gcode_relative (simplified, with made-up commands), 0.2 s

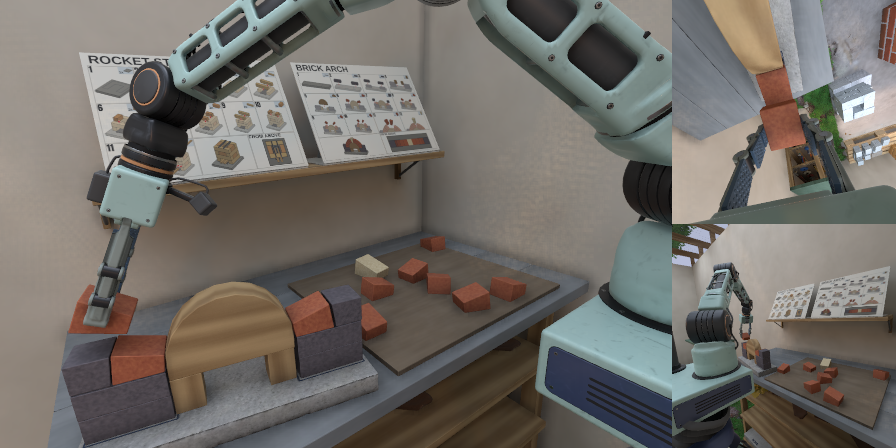R 468 559 1011, 9 42 -90, -98 20 -1, 55. Base. Camera -68 524 1222, 81 -51 -27, -54 -84 -5

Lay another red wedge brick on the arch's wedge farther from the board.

G91 G1 X-2.8 Y-14.2 Z-7.0 A0.0 B0.0 C0.0 S46.2
